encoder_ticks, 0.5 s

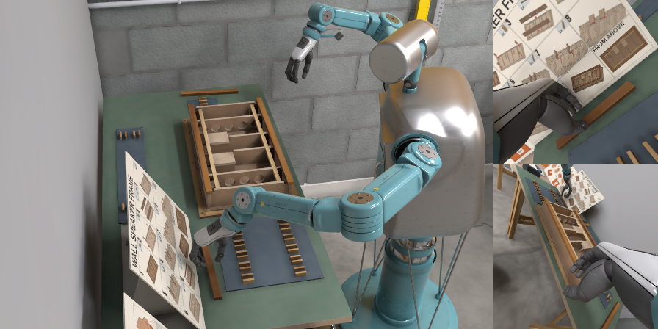R joints 130 89 -96 119 112 -73 -17, 421 -333 172, 1 0 -100, 64 77 0, 29, tips 15 25 125, 21 69 125, 4 69 125. L joints 123 63 -123 93 66 -54 61, 607 426 42, 0 0 -100, -94 -35 0, 25, tips 15 -27 125, 21 -66 125, 4 -67 126. Torso joints 216. Base. Camera 384 1507 1197, 9 -79 -61, -99 -12 1
3532,3055,951,3407,3328,1220,1853,29,15,25,125,21,69,125,4,69,125,3448,2765,653,3108,2797,1438,2747,25,15,-27,125,21,-66,125,4,-67,126,216,0,0,2048

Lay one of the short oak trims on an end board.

3532,3055,950,3407,3328,1220,1853,29,15,25,125,21,69,125,4,68,125,3426,2763,651,3107,2776,1455,2766,25,15,-27,125,21,-66,125,4,-67,126,216,0,0,2048
